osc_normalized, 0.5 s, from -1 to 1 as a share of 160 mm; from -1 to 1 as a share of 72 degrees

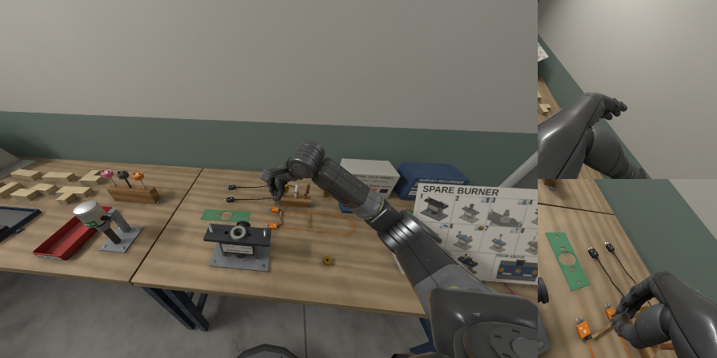R 509 -167 998, 0 0 -100, 97 23 0, 9, tips 15 33 125, 24 56 126, 6 57 125, -10 42 56, -22 42 51. L 332 184 1447, 71 -70 -8, -70 -68 -19, 96, tips 15 12 123, 21 -106 124, 4 -106 125, -13 -107 122, -28 -104 102. Base. Head -15 38. Camera 83 -22 1428, 75 -20 -63, -26 -97 1

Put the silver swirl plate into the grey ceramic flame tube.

[-0.354, 0.655, 0.071, -0.001, -0.004, -0.033, 1.00, 0.000, 0.000, 0.000, 0.000, 0.000, 0.000, 0.000, 0.000, 0.000, 0.000, 0.000, 0.000, 0.000, 0.000, 0.000, 0.000, 0.005, -0.001, 0.000, 0.000, 0.000, -1.00, 0.000, 0.000, 0.000, 0.000, 0.000, 0.000, 0.000, 0.000, 0.000, 0.000, 0.000, 0.000, 0.000, 0.000, 0.000, 0.000, 0.000, 0.000, 0.000, 0.000]
